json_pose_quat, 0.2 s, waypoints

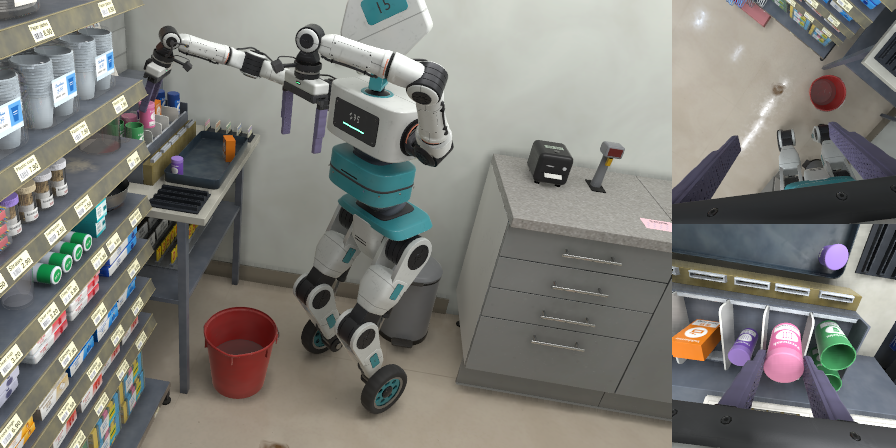R 533 -647 232, 24 -24 -94, 71 71 0, 52. L 428 107 381, 0 0 -100, 0 -100 0, 128. Base. Camera 1307 1252 952, -59 -64 -49, -78 62 12
{"right": {"position": [0.533, -0.647, 0.232], "rotation": [0.157, 0.376, 0.911, -0.065], "gripper": 0.052}, "left": {"position": [0.428, 0.107, 0.381], "rotation": [0.001, 1.000, 0.000, 0.000], "gripper": 0.128}, "base": [0.000, 0.000, 0.000]}

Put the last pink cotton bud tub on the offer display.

{"right": {"position": [0.535, -0.650, 0.208], "rotation": [0.158, 0.376, 0.911, -0.064], "gripper": 0.048}}
